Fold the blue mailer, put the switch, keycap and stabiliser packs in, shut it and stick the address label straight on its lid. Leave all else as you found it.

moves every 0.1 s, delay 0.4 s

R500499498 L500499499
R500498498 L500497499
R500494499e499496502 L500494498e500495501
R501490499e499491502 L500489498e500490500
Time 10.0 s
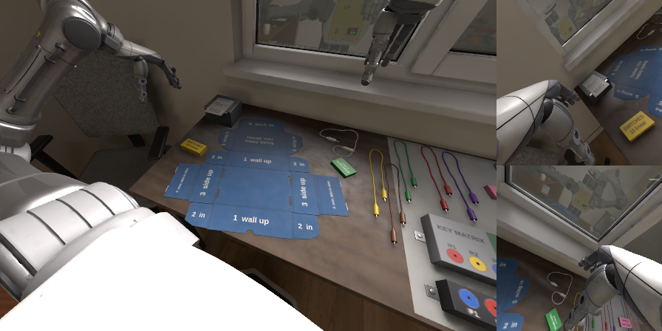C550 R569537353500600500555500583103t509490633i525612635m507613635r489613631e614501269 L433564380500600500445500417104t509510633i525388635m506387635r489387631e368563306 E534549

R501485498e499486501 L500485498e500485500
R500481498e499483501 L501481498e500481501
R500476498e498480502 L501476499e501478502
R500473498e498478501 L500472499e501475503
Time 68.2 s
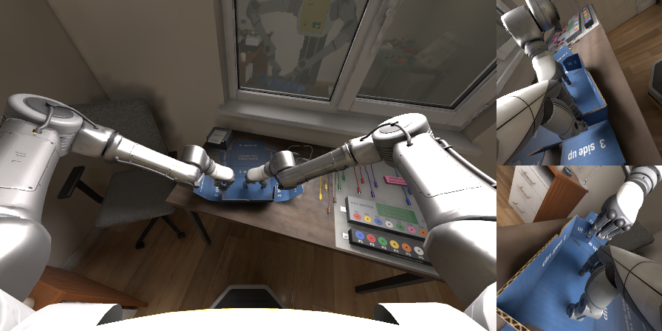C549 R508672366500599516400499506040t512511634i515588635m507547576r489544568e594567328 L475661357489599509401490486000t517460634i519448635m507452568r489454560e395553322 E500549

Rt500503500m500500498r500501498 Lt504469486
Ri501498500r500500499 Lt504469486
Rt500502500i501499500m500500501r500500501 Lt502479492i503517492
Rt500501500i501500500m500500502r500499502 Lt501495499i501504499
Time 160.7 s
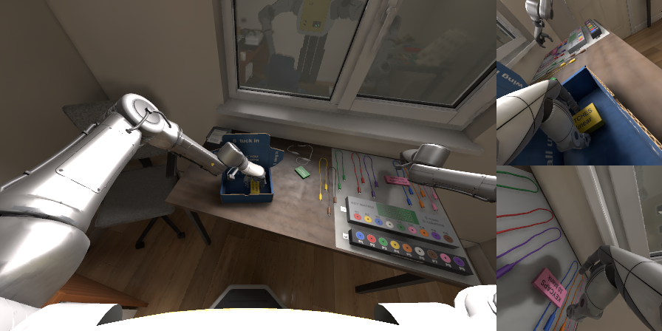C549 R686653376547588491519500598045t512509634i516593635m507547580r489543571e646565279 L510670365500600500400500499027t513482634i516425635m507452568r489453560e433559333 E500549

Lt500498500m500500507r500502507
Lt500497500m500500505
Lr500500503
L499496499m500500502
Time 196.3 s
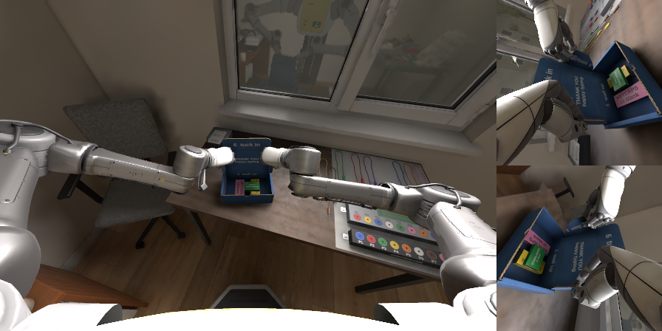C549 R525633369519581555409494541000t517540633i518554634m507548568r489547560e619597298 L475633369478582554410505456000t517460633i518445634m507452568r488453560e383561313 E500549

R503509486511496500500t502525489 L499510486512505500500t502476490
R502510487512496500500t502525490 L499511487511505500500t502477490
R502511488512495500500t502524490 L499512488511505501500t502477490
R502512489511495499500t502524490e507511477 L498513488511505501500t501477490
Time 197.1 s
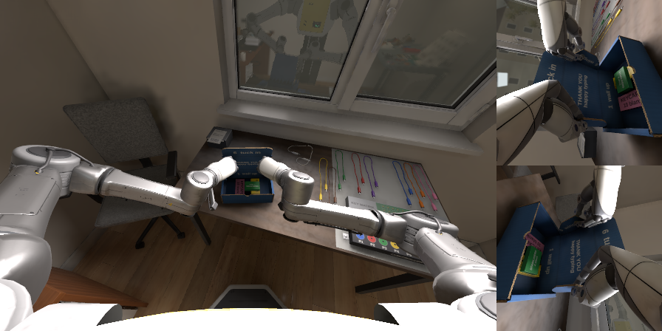C549 R524636364521569569414479547000t517541633i518555634m507548568r489547560e616613286 L477636363476570568416520450000t517459633i518445634m507452568r488453560e385577310 E500549

R502514493511496498500t502524489 L499516492511505502500t501477490e501514493
R502514493511496498500t502524489 L498516492511505502500t501477490
R502515493511496498500t502524489 L498517493511505503500t501477490
R502514494511496498500t502524490 L499517494511504503500t501477490
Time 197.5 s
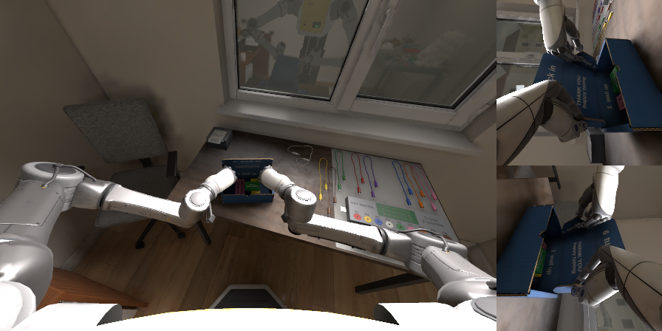C549 R524641360517557580411473538000t517541633i518555634m507548568r489547560e618618276 L477640360480557580413527459000t517459633i518445634m507452568r488453560e384585306 E500549

R502514495511496498500t502524490 L499517494511504503500t501477490
R502515496511496497500t502524490e497506487 L499517495510504503500t501477490
R502515496511497497500t502524489e500501497 L498517496510504504500t501477490
R502511497509497498500t502524489e502498503 L499514497508503503500t501476490i504522489
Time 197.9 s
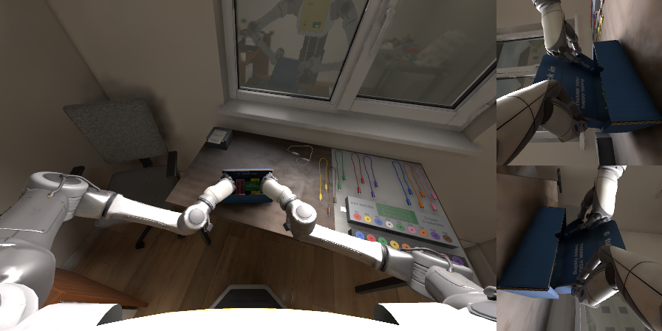C549 R525646357513543589409470528000t517541633i518555634m507548568r489547560e617624265 L476646357484542589410530470000t517459633i518445634m507452568r488453560e384590302 E500549

R501506499t502524489 L500508499504502502500t501476489
Rt502524489 Lt501476489
Rt502524489 L500501500t501477490
Rt502524489 Lt501477490
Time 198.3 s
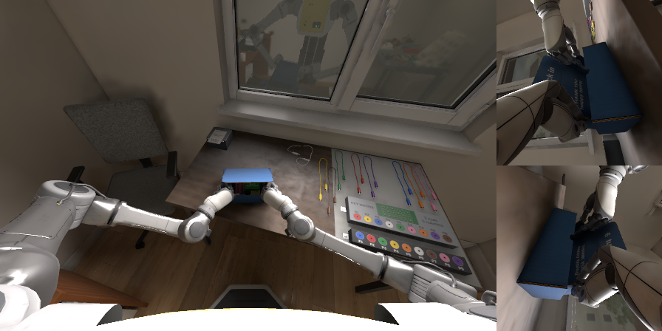C549 R525652356510527596406470518000t517541633i518555634m507548568r489547560e616627259 L476651355488527595407530479000t517459633i518445634m507452568r488453560e386596300 E500549

Rt502524489 Lt501477489
Rt502524489 Lt501476489
R499499500t502524489 Lt501476490
Rt502524489 Lt501477490
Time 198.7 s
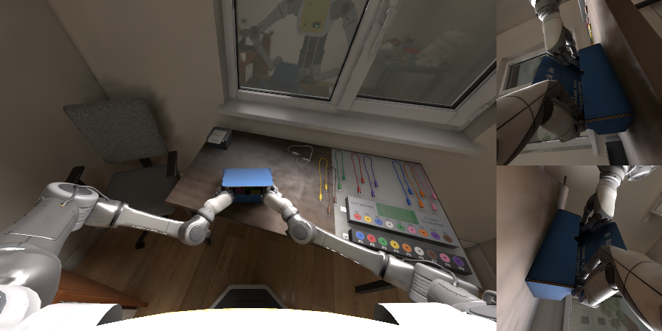C549 R526653356508523597406470515000t517541633i518555634m507548568r489547560e616626259 L475653355489523597406530482000t517459633i519445634m507452568r488453560e386597300 E500549

Rt501524489 Lt501477490
Rt501524489 Lt501477489
Rt501524489 Lt501476489
Rt501524489 Lt501482493i503517492
Rt501524489 Lt500494498i501506498
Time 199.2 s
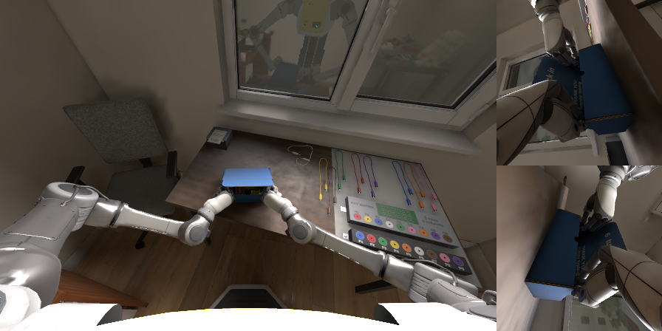C549 R525653356508524597406470515000t517541633i518555634m507548568r489547560e616626259 L475653355489524597406530482000t517459633i519445634m507452568r488453560e386597300 E500549

Rt501524489 Lt500501500i501500500
Rt501524489 Li501499500
Rt501524489 L501500498
Rt501524489 L501499493t500500499i500499500
Rt501524489 L500497487t500502500i500497500
Rt501524489 L496494478t499507500i499491500m500501503r500501503e494500494
Rt501524489 L491492473499500501500t498511501i498487501m500501505r501503507e488496492
Rt501524489 L482490479495503503500t498513501i498485501m500503506r501503507e479481493
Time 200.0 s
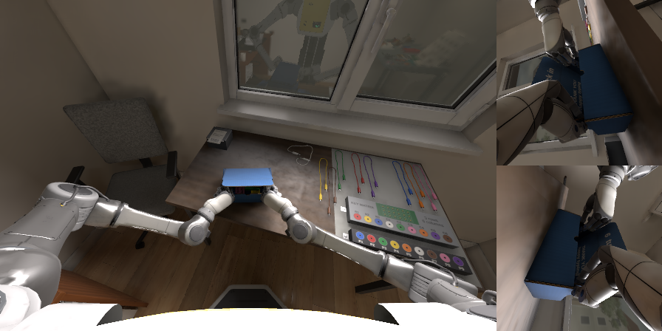C549 R525653356508524597406470515000t517541633i518555634m507548568r489547560e616626259 L476653355489524596406530482000t517461633i519443634m507452568r488453560e386597300 E500549

Rt501524489 L475488489490506506500t498512501i498486501m500500507r500502507e471463496
Rt501524489 L470486498487507508500t498511500i499487500e469449498
Rt501524489 L469487501486508508500t498511500i499488500m500499504r500500503e470443497
Rt501524489 L471486502485509508500t498511500i500488500m500500503e474442495
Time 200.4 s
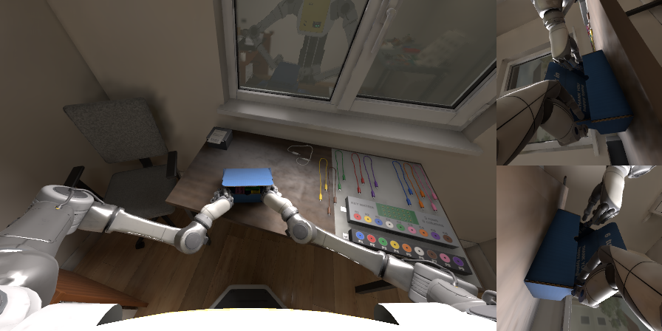C549 R525653356508524597406470515000t517541633i518555634m507548568r489547560e616626259 L474651347489525596406529481008t516468633i518435635m507453570r489455563e383597297 E500549

Rt501524489 L474486504485509508500t498511500i500489500m500500503e479445494
Rt501524489 L482486509484508507500t498511500i500489500e487449498
Rt501524489 L491487514483507506500t498511500i500489500
Rt501524489 L501487519483507506500t498511500i500489500
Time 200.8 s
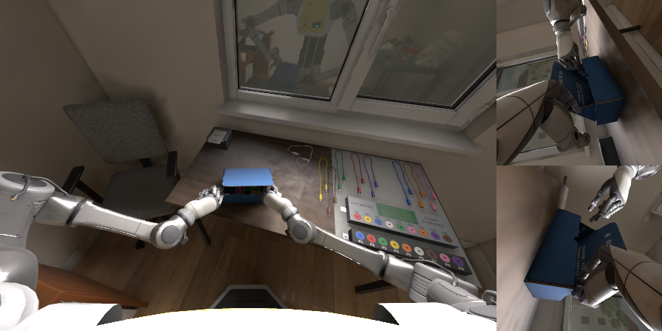C549 R526653356508524597406470515000t517541633i518555634m507548568r489547560e616626259 L464647344493537593403518486028t513481634i516420635m507453577r489457570e371578295 E500549

Rt501524489 L509487522483507506500t499507500
Rt501524489 L513487524482507505500t500502500
Rt501524489 L514487524482507505500
Rt501524489 L513488525483506505500
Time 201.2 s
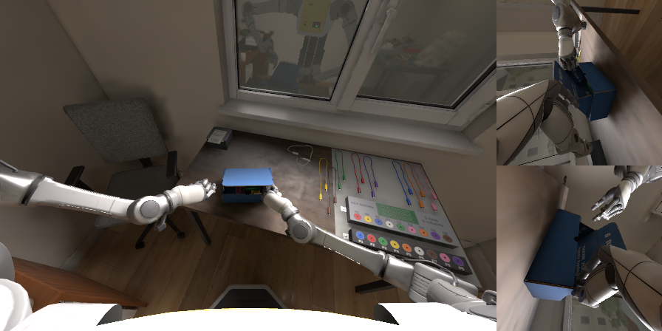C549 R526653356508524597406470515000t517541633i518555634m507548568r489547560e617626259 L455642347500559581400505496052t511497634i516403636m507453580r489456571e365557294 E500549

Rt501524489 L514488525483506505500
Rt501524489 L514489524483505504500
Rt501524489 L514490522483504504500
Rt501524489 L515492520485502504500
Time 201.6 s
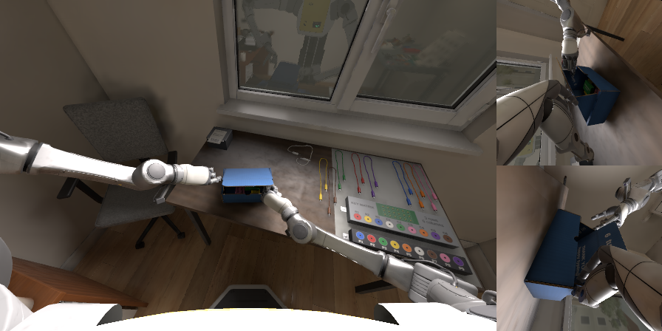C549 R525653356508524597406470515000t517541633i518555634m507548568r489547560e616626259 L459638356502577563400497507062t510503634i516396636m507453580r489456571e371544302 E500549

Rt501524489 L516494517486498504500
Rt501524489 L517497514488494504500
Rt501524489 L517499512489491504500
Rt501524489 L517502510490488504500
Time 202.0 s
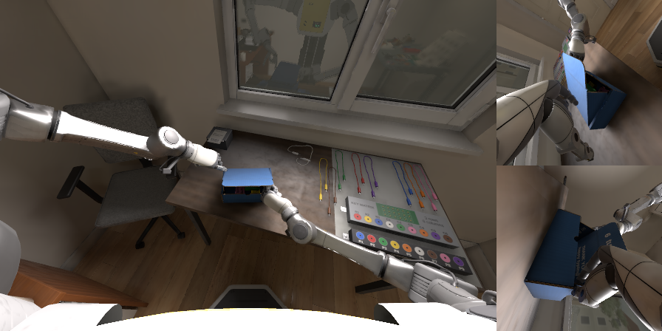C549 R525653356508524597406470515000t517541633i518555634m507548568r489547560e616626259 L464635365501589545401494515062t510502634i516396636m507453580r489456571e382536312 E500549

Rt501524489 L518504508492485504500
Rt501524489 L518505506493484504500
Rt500524489 L518505506493483504500e534495513
Rt500524489 L518506505492483504500
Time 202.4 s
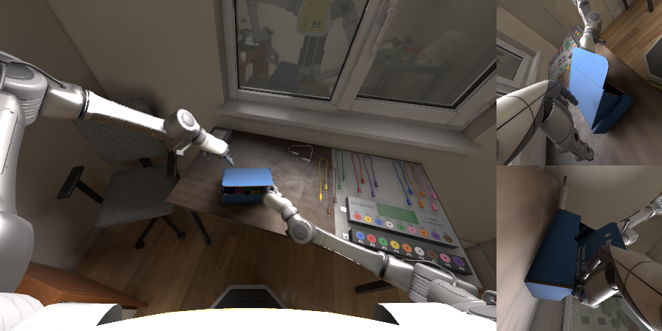C549 R525653355508524597406470515000t517541633i518555634m507548568r489547560e616626259 L471634372494597524401491510062t510502634i516396636m507453580r489456571e396531321 E500549

Rt500524489 L518506506492483504500
Rt500524489 L518506506493483504500
Rt500524489 L517506505493484504500
Rt500524489 L517506506493484504500
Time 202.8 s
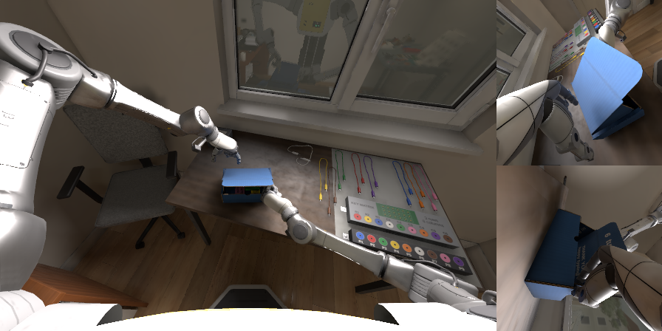C549 R525653355508524597406470515000t517541633i518555634m507548568r489547560e616626259 L478636375484598509402485489062t510502634i516396636m507453580r489456571e410528327 E500549

Rt500524489 L517506506493483504500
Rt500524489 L517506506493483504500e532509505
Rt500524489 L516506506493483504500e527513504
Rt500524489 L515507506493483503500e526516504
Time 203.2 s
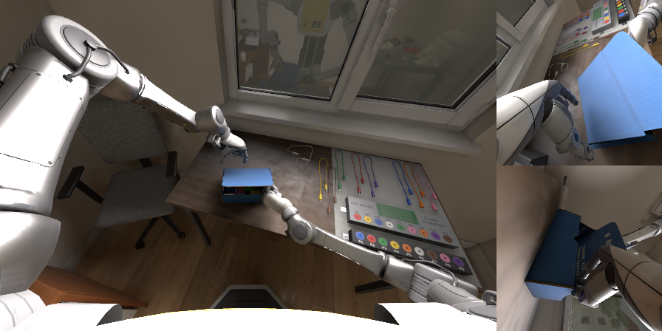C549 R525653355508524597406470515000t517541633i518555634m507548568r489547560e616626259 L485639377479598495407478470062t510502634i516396636m507453580r489456571e426526331 E500549

Rt500524489 L515507505493484503500e525517503
Rt500524489 L513509502494487503500e520520503
Rt500524489 L509512499495491502500
Rt500524489 L504516495496495501500
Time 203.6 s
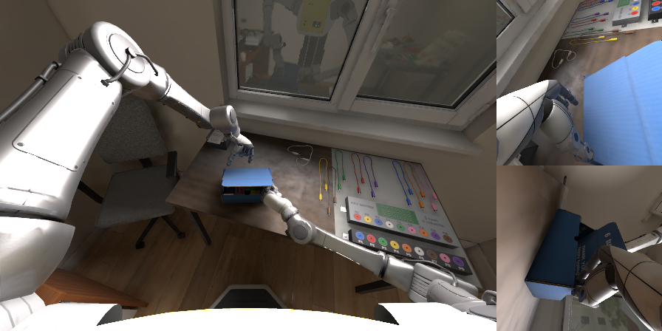C549 R525653355508524597406470515000t517541633i518555634m507548568r489547560e616626259 L492642379476595478419468451062t510502634i516396636m507453580r489456571e439528333 E500549

Rt500524489 L500518492
Rt500524489 L499511494499500500500
Rt500524489
Rt500524489
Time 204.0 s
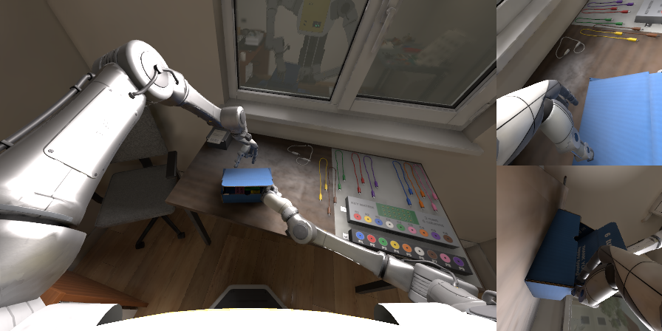C549 R525653355508524597406470515000t517541633i518555634m507548568r489547560e616626258 L499646380479590463433459438062t510502634i516396636m507453580r489456571e447534334 E500549

Rt500524489 L499499499
Rt499518493i503482492
R500499500t500506498i501494498
Rt500499500i499500500
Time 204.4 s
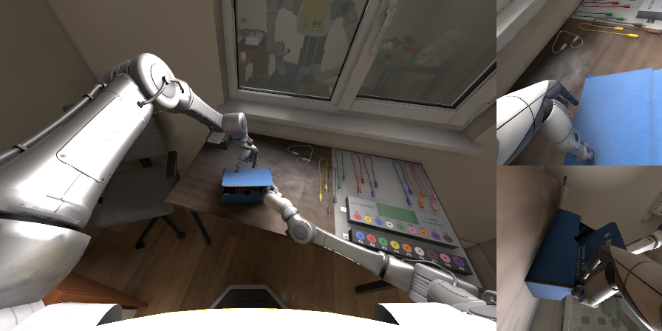C549 R525653355508524597406470515000t517541633i518555634m507548568r489547560e616626258 L499651378479589460434457439062t510502634i516396636m507453580r489456571e449538334 E500549

R500499499i499501500
R500499497
R500498493t500500499i500501499
R500496487t500498500i500502499
R504494478t499493500i499510499m500500502r500499503
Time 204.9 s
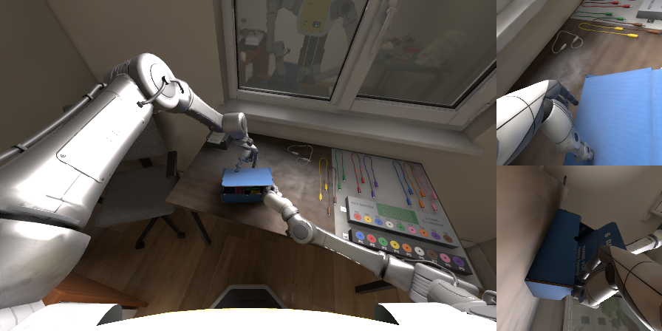C549 R525653355508524597406470515000t517539633i518556635m507548568r489547560e616626258 L499651378479589460434457439062t510502634i516396636m507453580r489456571e449538334 E500549

R508493473499500500500t498488501i498515500m500497505r500497506
R510491478493501501500t498487501i498515501m500499507r500497507
R511491487487502502500t498488501i499513501m500500504r500498507e509496484
R511491493484502503500t498489500i500511501m500500502e512490497
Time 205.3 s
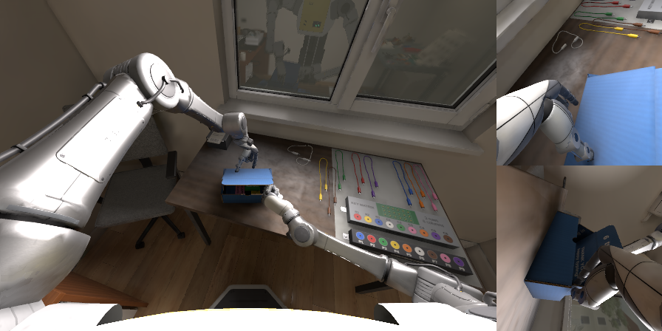C549 R526652352508524597406470515000t517538633i518558634m507548568r489547560e617626256 L499651378479589460434457439062t510502634i516396636m507453580r489456571e449538334 E500549

R510492495482502503500t498489500i500511500m499500502r500500503e517483511
R510493496481502503500t498489500i500511500m499500505e520477521
R510493496481502503500t498489500i500511500r500500501e521472526
R511493496481502503500t498490500i500511500m500500503e520469527
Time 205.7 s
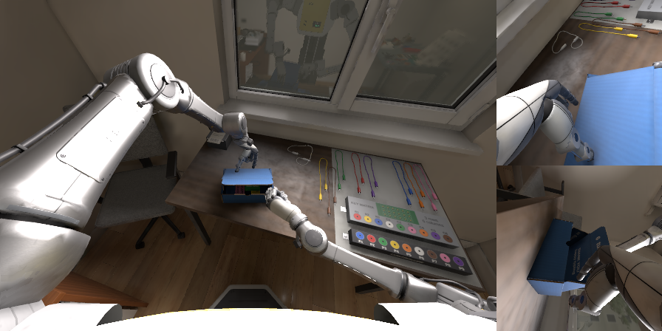C549 R531649344509537593407470521023t514523634i516577635m507547575r489543569e621625248 L499651378479589460434457439062t510502634i516396636m507453580r489456571e449538335 E500549

R511493496481502503500t499494500e519468527
R511492496481502503500t500498500
R511492496481502503500 Lt500500499
R511492497481502503500
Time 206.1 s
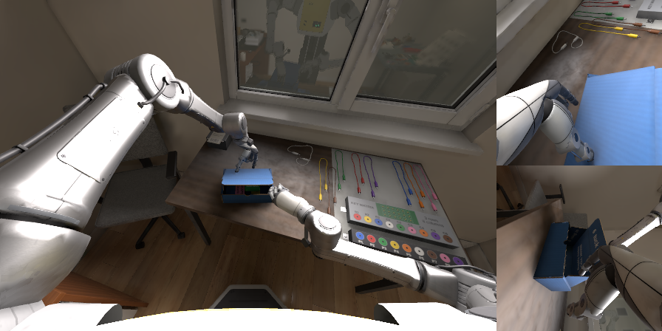C549 R535648342509558581408472529041t512511634i516589635m506547579r489543571e629616254 L499651378479589460434457439062t510503634i516396636m507453580r489456571e449539334 E500549

R511493497481502503500
R511493498480502503500 Lt500499500
R511493498480502503500
R511493498481502503500 Lt500499501
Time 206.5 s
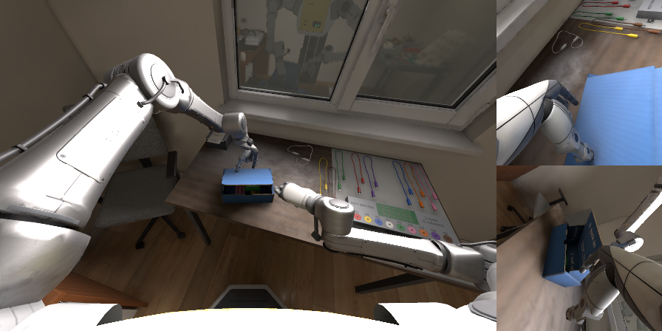C549 R540646340507580560411479539050t511505634i516597635m506547580r489543571e637602264 L499651378479589460434457439062t510503633i516396636m507453580r489456571e449538334 E500549

R512494497481502503500
R511493497481502503500
R511492498481502503500
R508485499484502502500 Lt500499500
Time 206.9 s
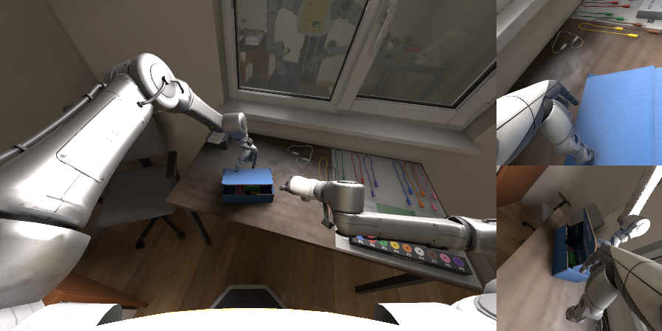C549 R545644338505594535413487547050t511505634i516597635m506547580r489543571e642586272 L499651378479589460434457439062t510503633i516396636m507453580r489456571e448538334 E500549

R504476500487503502500
R497462500492503501500
R492451502497503500500
R486450502500504500500e497474510
